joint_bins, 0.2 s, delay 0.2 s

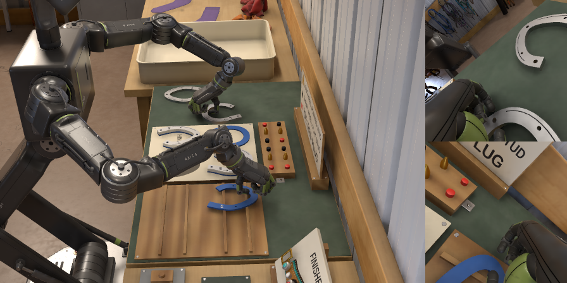R joints 65 48 -71 89 48 -63 45, 593 -258 10, -1 -1 -100, 100 0 -1, 17, tips 17 24 107, 17 69 107, 6 43 74, -10 40 66, -21 39 59. L joints 84 33 -103 67 112 -103 -146, 453 246 -13, -1 0 -100, 100 -1 -1, 16, tips 17 -25 107, 17 -69 108, 6 -44 74, -10 -40 66, -21 -39 59. Torso joints 381. Base. Camera 483 -1626 1076, 0 84 -54, 100 -2 -4

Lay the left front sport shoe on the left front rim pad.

128 128 128 128 128 128 128 46 128 128 128 128 128 128 128 128 128 128 128 128 128 128 128 128 128 128 128 128 128 128 40 128 126 128 128 130 128 128 128 128 128 128 128 128 128 128 128 128 128 128
